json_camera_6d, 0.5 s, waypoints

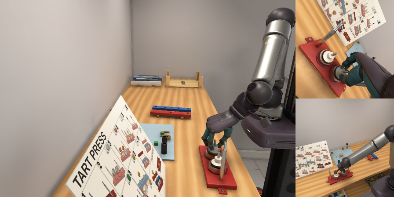R 242 168 806, -4 83 55, -99 5 -15, 16, tips 15 29 124, 24 59 125, 7 61 126, -10 43 56, -22 42 51. Base. Camera 488, 0 -95 -32
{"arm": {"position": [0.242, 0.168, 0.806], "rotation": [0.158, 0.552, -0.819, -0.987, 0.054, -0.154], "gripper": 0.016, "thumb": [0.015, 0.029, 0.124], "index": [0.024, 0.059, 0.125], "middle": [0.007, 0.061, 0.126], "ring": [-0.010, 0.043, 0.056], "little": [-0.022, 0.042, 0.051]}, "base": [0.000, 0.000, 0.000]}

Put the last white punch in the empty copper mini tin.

{"arm": {"position": [0.242, 0.170, 0.806], "rotation": [0.158, 0.552, -0.819, -0.987, 0.054, -0.154], "gripper": 0.003, "thumb": [0.015, 0.029, 0.124], "index": [0.024, 0.060, 0.125], "middle": [0.007, 0.062, 0.126], "ring": [-0.010, 0.043, 0.056], "little": [-0.022, 0.042, 0.051]}, "base": [0.000, 0.000, 0.000]}
